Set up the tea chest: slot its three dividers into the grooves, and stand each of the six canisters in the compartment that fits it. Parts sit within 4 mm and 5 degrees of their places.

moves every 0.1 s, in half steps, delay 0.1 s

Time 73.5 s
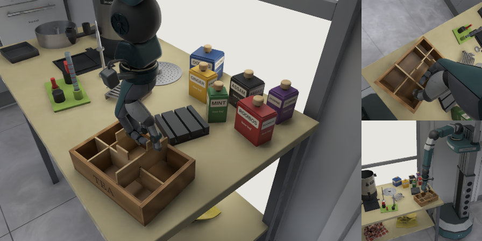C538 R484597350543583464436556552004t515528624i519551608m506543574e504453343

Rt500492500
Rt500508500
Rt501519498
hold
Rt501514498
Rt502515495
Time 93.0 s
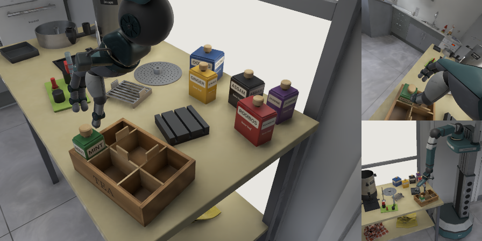C538 R458583362476596483438498579047t515515625i524577625m506578625e505447344

R572492580497528503500
R574494581498528501500
R575496583499528502500
R577498584499528502500
R577500584499528502500
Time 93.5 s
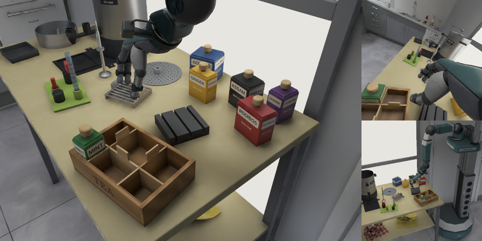C538 R476581383470595488460499591047t515515625i524577625m506578625e516445358

R575500583499528502500
R575502583499528502500
R577504584499528502500
R577506584499526502500
R577506584499526502500
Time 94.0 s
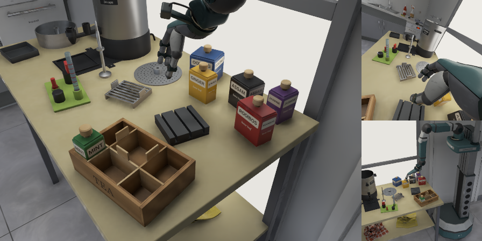C538 R495581404465594495483499599047t515515625i524577625m506578625e530447369

R576508581501526504500
R576512579501526504500
R565516568499524504500
R546516549498518506500
R527514527501512504500
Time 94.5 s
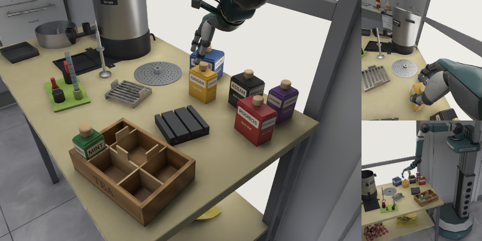C538 R512584423461592502505500600047t515515625i524577625m506578625e542451376

R513506512
hold
hold
R502502499t500503500i500499500m500499500
R501516498t500506500i500495500m500495500
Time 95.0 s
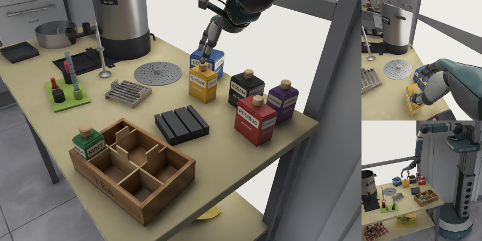C538 R514585426460591504509500600047t515515625i524577625m506578625e543453377

R501530498t500506500
R500538500t500505500i500495500m500495500
R500536500t500505500i500495500m500495500
R500524500t500505500i500495500m500495500
Rt500505500i500495500m500495500
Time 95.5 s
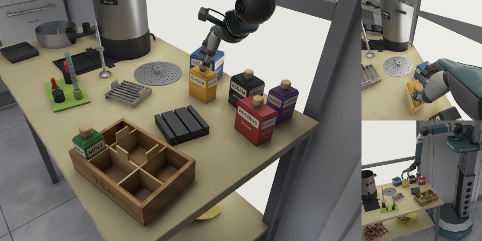C538 R514593425460592504509500600032t515523625i524570625m506570625e543461377

Rt500505500i500495500m500495500
Rt500505500i500495500m500495500
Rt500505500i500495500m500494500
Rt500500499i500495500m500494500
Ri500495500m500500499
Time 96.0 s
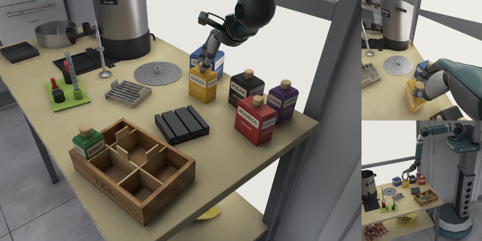C538 R514593425460592504509500600019t515528625i524562625m506563626e543461377

Ri500495500
Rt500501500
Rt501506499i499499499m500496499
R500500500499496496500t501510498i499497498m500494499
R499498502499490489500t501507499i499499499m500496500
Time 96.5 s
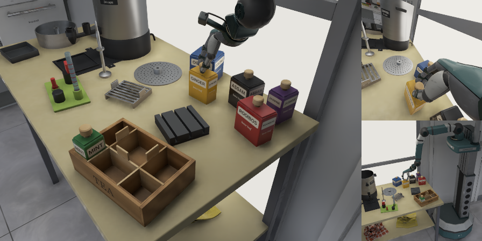C538 R514594425460592504508500600018t515527624i524559626m506562625e543461377

R498498501499482483500i499497499
R496498501500476479500t500508498m500496499
R496498501501472475500i499496499
R495498503503470476500t500509498m500496498
R496500501503470476500
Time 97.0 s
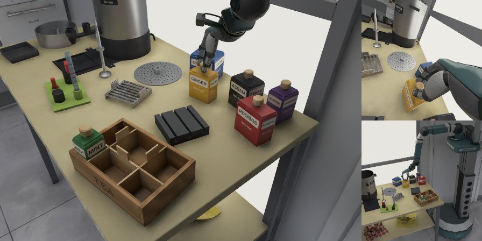C538 R514593426476597498489500599017t515528624i523559625m506562626e543458377

R496500499504470478500m500495498
R494498498506470479500
R494500500506470479500t500509498
R496500501506468479500
R497500497508468480500t500510498
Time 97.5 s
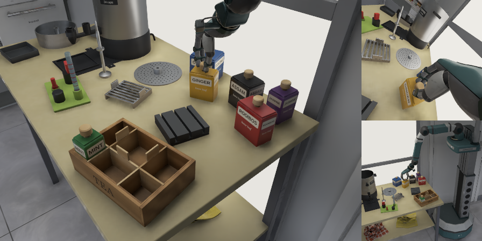C538 R513593426496600499463500593017t515528624i523559625m507562625e541457376

R497500497510470480500
R497500497512470483500m499494498
R497500497512470483500t500510497
R497502497514470481500m500494497
R499502498516470482500i500496499
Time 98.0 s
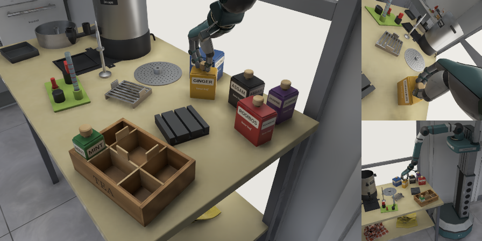C538 R513593425512599510439500579016t515529624i523559625m506562626e539457375

R499502496516470482500t500511497m500494497
R499502496515472484500
R499502496517474484500
R499502496514478488500
R501502496511484491500
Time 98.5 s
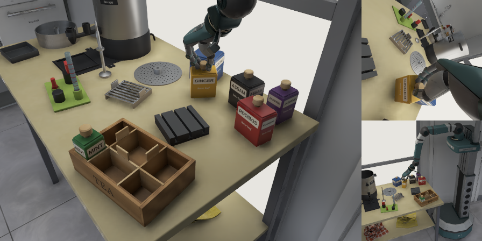C538 R513593425521593529421499561016t515529624i524558625m506561625e538458374

hold
hold
hold
Rt500506499i500498500m500497499
Rt500501500i500500501m500500501
Rt500498500i500502500m500502500
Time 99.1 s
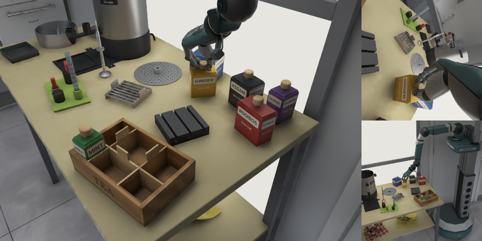C538 R513593425522592533418499557017t516527625i524558626m506562626e537458374

Rt500496500i500505500m500504500
Rt500491499i501514499m500511499
Rt500493500i501515500
Rt500497500i500516500
Ri499506500
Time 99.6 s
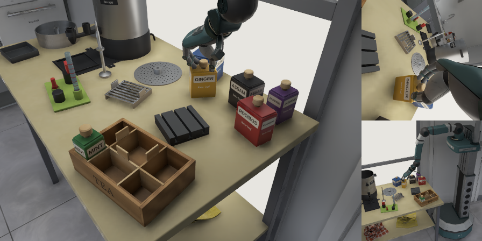C538 R513594425522592533418500557039t516519624i524574625m506573625e537459374

R501500502498502501500i499501500
R500500506495506503500i500497500
R501498511492514506500
R504498514486520511500
R505498518486524512500
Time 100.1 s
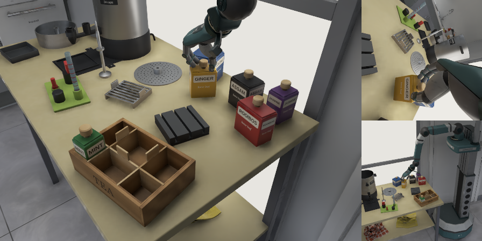C538 R513594426521594525423500564038t516520624i524574625m506573625e539458375

R503498518485526514500
R504498516488524513500
R503498511491518510500
R502500507494512507500
hold
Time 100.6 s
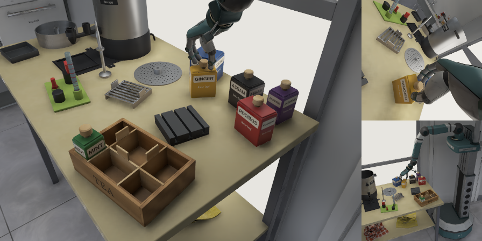C538 R514593429515598513436500577038t516520624i524573625m506573625e540458376

hold
hold
Rt499505500i500496500m500496500
R498500499
Rt500505500i500496500m500496500
Rt500505500i500496500m500496500
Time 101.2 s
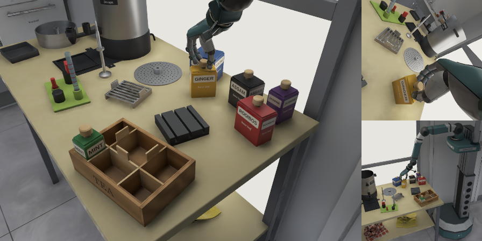C538 R514593429515598512436500577030t515525624i524570625m506569625e540458376

Rt500504500i500496500m500496500
Rt500504500i500496500m500496500
Rt500505500i500496500m500496500
Rt500505500i500496500m500496500
Rt500499500i500496500m500496500
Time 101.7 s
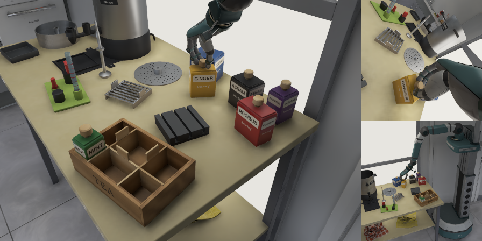C538 R514593429515598512436500577019t515530625i524564625m506564625e540458376

Rt500503499i499500500m500499500
Rt501508498i499499500m500498499
R500500500501498498500t501513496i499498499m500497498
R500500500503494497500t501513497i500496499m500496498
R499500498506488493500i500495498m500494498
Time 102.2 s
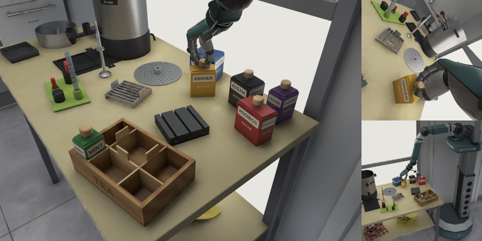C538 R514593430516598513435500576017t516532624i524564625m506564625e540458376

R499500496512480489500i499494498
R499500498517472484500
R499502496520470483500
R497502495519472485500
R499502496516478488500
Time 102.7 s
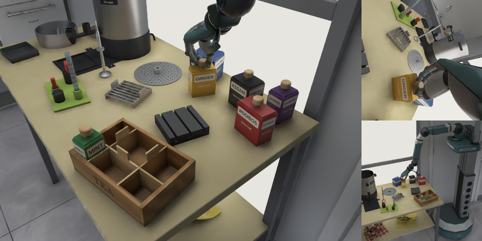C538 R514593429523592531420499559017t516531625i524563625m507563625e539459375

R499502498511484491500
R501502498506492493500
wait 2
R502500501500500500500
hold
R501496502497504503500t499511496i500496499
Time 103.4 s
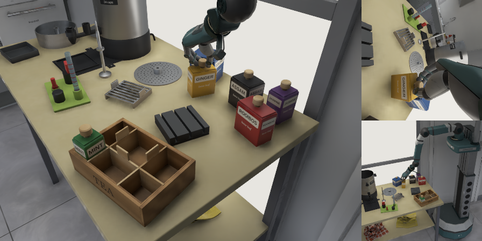C538 R513593429524589538415500553017t516531625i523563625m507563625e538460375

R503492503492510506500
R503486505486518511500
R503478505484522512500
R501456502487516509500
R497436497
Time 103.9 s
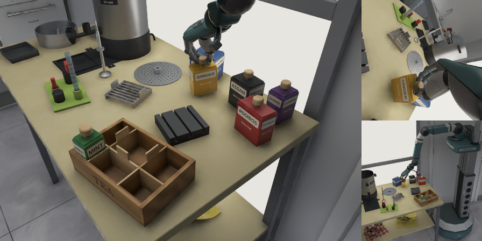C538 R514590429521594526423500564017t515531624i524563625m507563625e539454375

R477434472498492499500
R456444445499484496500
R440456428499478496500
R434462420501478498500
R431466417501476498500
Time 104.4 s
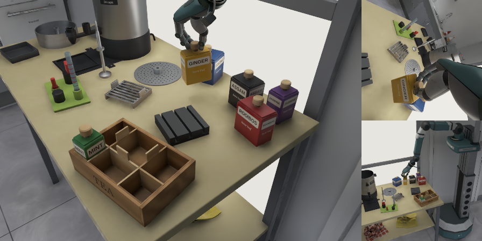C538 R504576418520594527417502555017t515531624i524563625m507563625e531439369

R432468415499476498500
R432470415499476498500
R430472414501476498500
R430474414500476500500
R430476414499476498500
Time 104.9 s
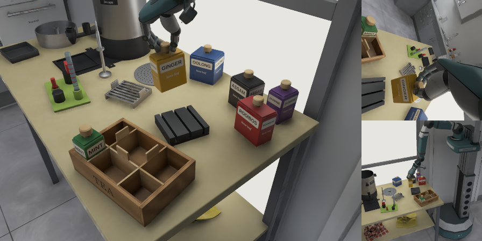C538 R487568397515594532407503536017t515531624i524563625m507563625e520430357

R430476414499474498500
R430480412501474498500
R430482414500476500500
R434490420501476498500
R451498439501480498500
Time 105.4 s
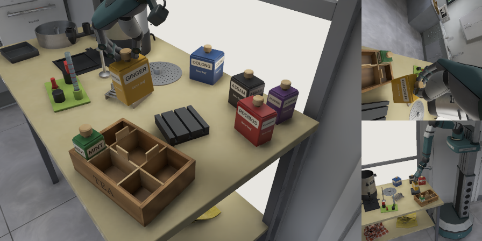C538 R469563375509593534401504515017t515531624i524563625m507563625e510425343

R470508460501488498500
R485514481
R494516492500498500500t500510498m499493497
R499516498
R499516498
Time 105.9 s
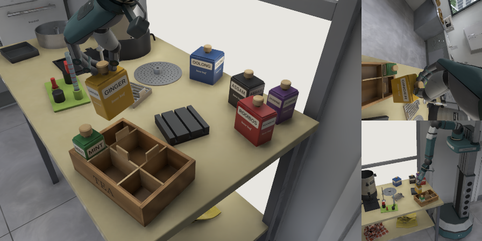C538 R463565368507593535400506506017t515531624i524563625m506563625e507428340

R500514500
R500514500
R500508500
hold
hold
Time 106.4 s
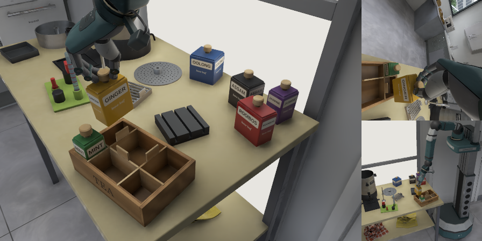C538 R463569368507593535400505506017t515531625i524563625m506563625e507431340

hold
R499508496498502499500
R497516491496502501500
R496526493
R497530497
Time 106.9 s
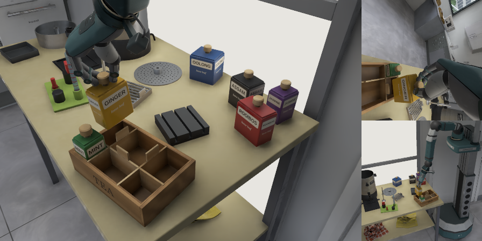C538 R463571367508594534400505507017t515531625i524563625m506563625e506434340

R498534499
R500534500
R501530498
R500522500
R500516500
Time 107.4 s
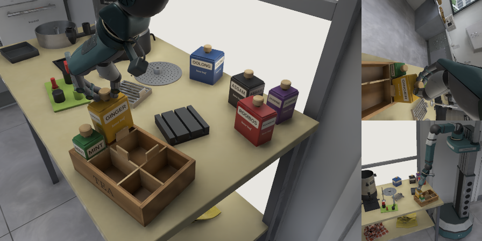C538 R462579366508594534400505507017t515531625i524563625m506563625e504442341

R500514500
hold
R500502500
hold
hold
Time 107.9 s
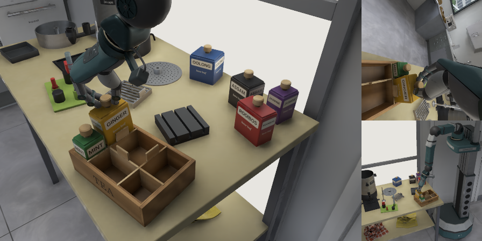C538 R462582367507594534400505507017t515531625i524563625m506563625e504443341

R503512505500502500500
R506528508
R506538508500502500500
R504540507500502500500
R503534503
R503524503
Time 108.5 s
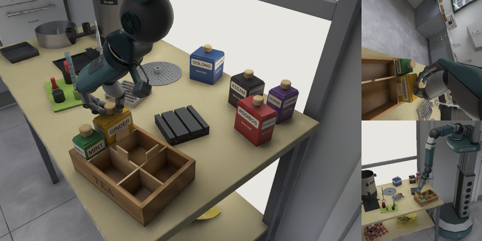C538 R463590368508594533401505509017t515531625i524563625m506563625e504452342

R501512502
hold
hold
R500498500t500508498i499497500m500495498
R500496500t500503499i500499500m500498499
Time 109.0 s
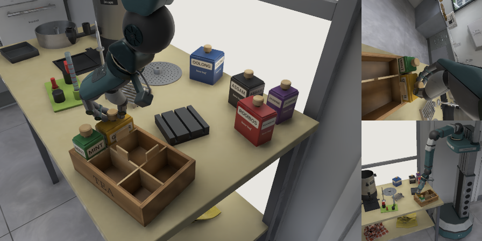C538 R463592368508594533401505509017t515531625i524563625m506563625e504453342

R500490500t500499500i500501500m500501500
R502484501t500497500i500503500m500503500
R502486501t500495500i500505500m500505500
Rt500485499i500515500m500514500
Rt500488499i500511500m500512500
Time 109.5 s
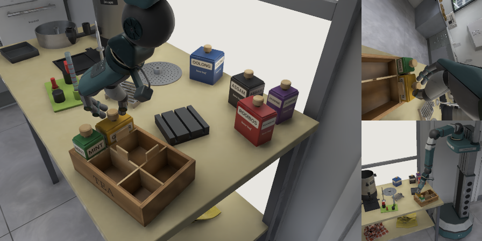C538 R463590368508594533401505509032t515523625i524570625m506570625e504451342

Rt500492500
hold
Ri500501500m501500500
R500490500
R500472500
R515462505498508501500
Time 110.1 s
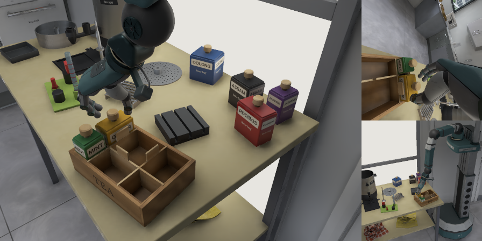C538 R463588368508594534401505509047t515515625i524577625m507578625e504449342

R543464511493518504500
R573474516490526505500
R592484521490530505500
R601490524493530504500
R603494525495528503500
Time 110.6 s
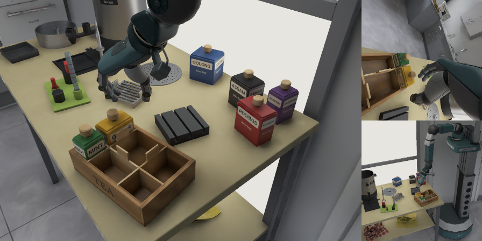C538 R479581371510596525404503527047t515515625i524578625m507578625e510441350

R604496523495528503500
R606498524495530503500
R605500525495530503500
R603502525497532503500
R602504522497532503500
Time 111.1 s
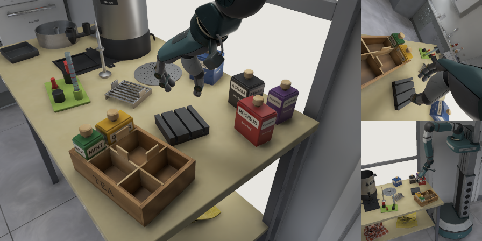C538 R505580376513598518414502552047t515515625i524578625m507578625e522440362

R602504522497534503500
R599506524497534503500
R596508523497534503500
R590512521496534505500
R584514519496536505500
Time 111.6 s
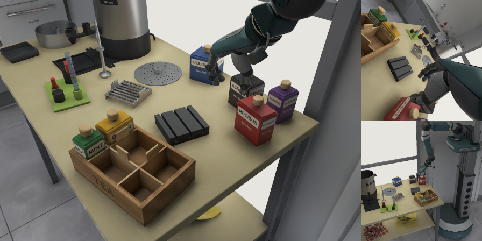C538 R530582381513599511434500575047t515515625i524578625m507578625e538444373

R568514516496532505500
R547514510496524505500
R525510506499514504500
R510504503499506502500
hold
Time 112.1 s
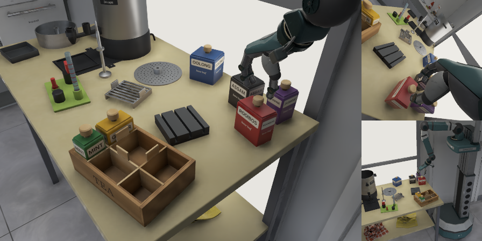C538 R542585384510599506451500587047t515515625i524578625m507578625e547447378

hold
R501516502t500506500i500496500m500495500
R499532502
R500540500t500506500i500495500m500495500
R500536500t500505499i500496500m500495500
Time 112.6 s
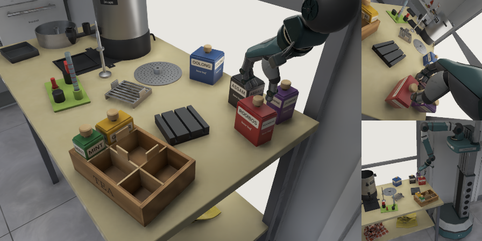C538 R542590384510599505451500587038t515520625i524574625m507573625e546452378

R500522500t500505499i500496500m500495500
Rt500504500i500496500m500495500
Rt500503500i500496500m500495500
Rt500503500i500496500m500495500
Rt500504500i500496500m500495500
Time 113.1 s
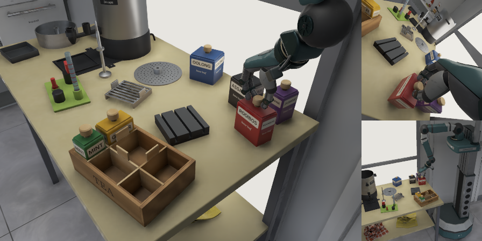C538 R542593384510599505451500587025t515526624i524568625m507566625e546455378

Rt500504500i500496500m500495500
Rt500499500i500496500m500495500
Ri500496500m500500499
Ri500496500m500501499
Ri500496500
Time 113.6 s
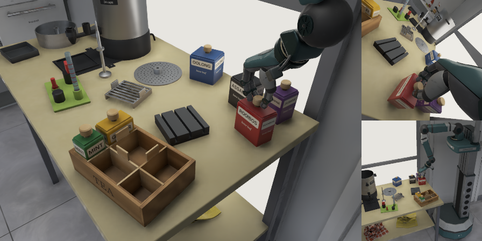C538 R542593384510599506451500587021t515526624i524562625m507562625e546455378

R502500501499504504500i500495500
R502500501496512507500t500504500i499499500m500499500
R502500501495520511500t501508499i499499499m499497499
R504500501493524515500t501506499
R504500501493528517500t501507499i500497499m500497500
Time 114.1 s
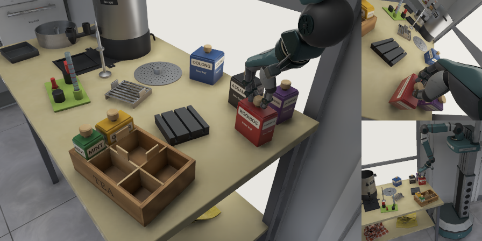C538 R542593384504600502460500592018t515528624i524560625m506562625e548455379

R504500501494530519500i499495499m500496499
R504500501496530520500t501508498
R504502501496530520500
R504502499496530520500
R504502499497530522500
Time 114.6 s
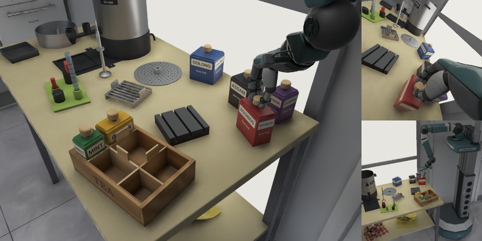C538 R542593384487599498485500599017t514528624i524559626m506561625e550457379

R504502499499530523500t503509498i499495498m500496498
R506502500499528523500t503508499m500496499
R505502497500528521500t502508498
R504502499502526521500
R502502499503520518500
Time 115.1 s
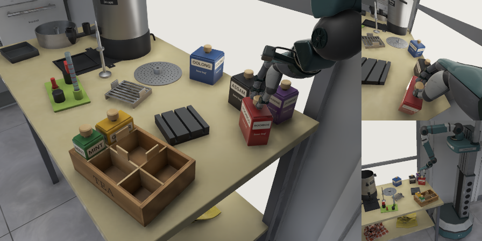C538 R543594384468595503511500599017t514528624i524559625m506561625e552462380

R502502499502514513500
hold
hold
hold
R498496499499496496500
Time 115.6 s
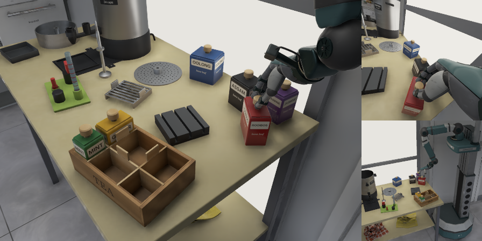C538 R543594384461592508519500598017t514528624i524559625m506561625e552464380

R498488499498490491500
R498478501498486487500
R496466501498484485500
R490450497499486489500
R481436492499490496500
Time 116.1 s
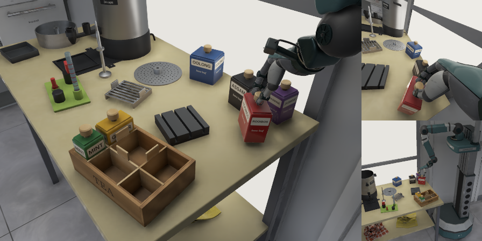C538 R542589384469595503509500600017t515528624i524559625m506561625e551454380

R454442480500484500500t501510498m500495498
R427454465500476500500t502511498
R411466456500470500500t502512497i499494498
R405468455500468500500
R405472455500468500500t501511497
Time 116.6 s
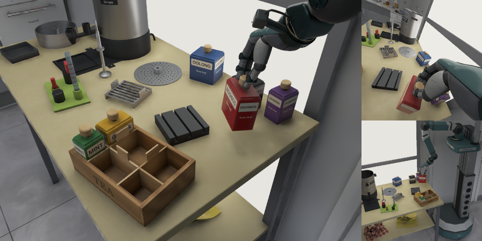C538 R527576377470595497489500599017t515529624i524559625m507561625e536442372

R406474453499468502500
R404476452499470502500
R402476452499470502500
R402476452500470500500
R402478452500470500500
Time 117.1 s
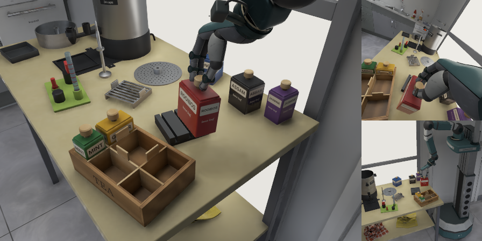C538 R503570365472595489463500593016t515529624i524559625m507561625e518433357

R400480449499472502500
R400482451499474502500
R400484449500474500500
R402486450500476500500
R413494455499480502500
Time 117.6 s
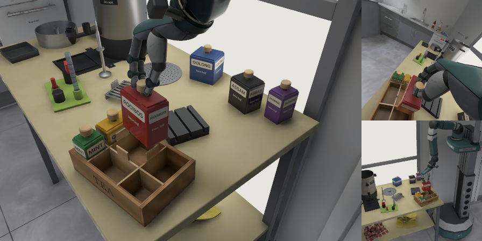C538 R478565353476595483441500581016t515529624i524559625m507561625e508428340

R429500464499484502500
R459508477
R482512490
R497516497
R500514500
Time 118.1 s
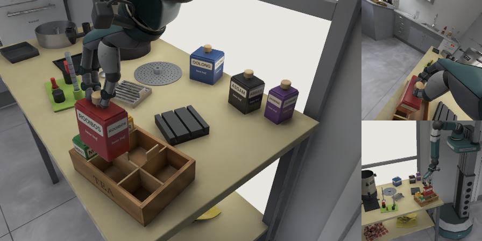C538 R466567346477595480434500575016t515529624i524559625m507561625e504430335

R500508500
hold
R502500499
hold
hold
